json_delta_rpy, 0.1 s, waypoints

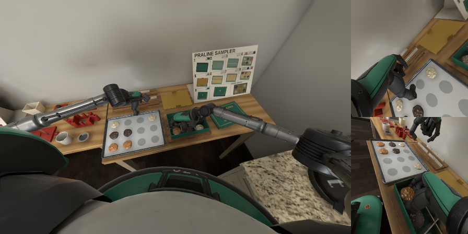R 367 45 40, -30 16 -94, 43 90 1, 27, tips 15 17 124, 15 74 125, 7 43 71, -10 41 62, -21 39 57. L 431 251 122, -1 0 -100, -100 -9 1, 35, tips 15 -12 111, 15 -82 112, 6 -43 74, -10 -40 66, -21 -39 60. Base. Head 8 56. Camera 73 8 610, 55 8 -83, 14 -99 0

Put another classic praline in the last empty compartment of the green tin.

{"right": {"position": {"x": -1.5, "y": 3.2, "z": -9.2}, "rotation": {"roll": -0.3, "pitch": -0.4, "yaw": -0.1}, "grip": 0.13, "thumb": {"thumb_x": 0.5, "thumb_y": 3.5, "thumb_z": -0.7}, "index": {"index_x": 1.3, "index_y": -0.1, "index_z": -0.4}, "middle": {"middle_x": 0.0, "middle_y": -0.1, "middle_z": 1.3}, "ring": {"ring_x": -0.1, "ring_y": 0.1, "ring_z": -0.2}, "little": {"little_x": 0.5, "little_y": 0.0, "little_z": 0.6}}, "left": {"position": {"x": 0.2, "y": 0.5, "z": -0.2}, "rotation": {"roll": -0.1, "pitch": 0.0, "yaw": 0.0}, "grip": 0.36, "thumb": {"thumb_x": -0.3, "thumb_y": -0.2, "thumb_z": -0.4}, "index": {"index_x": -0.1, "index_y": 0.5, "index_z": -0.3}, "middle": {"middle_x": 0.0, "middle_y": 0.0, "middle_z": 0.1}, "ring": {"ring_x": -0.1, "ring_y": 0.6, "ring_z": -0.3}, "little": {"little_x": 0.2, "little_y": 0.0, "little_z": 0.1}}, "base": {"forward": -0.3, "left": 0.3, "turn_left": 0.0}, "head": {"pan": -0.3, "tilt": -0.2}}
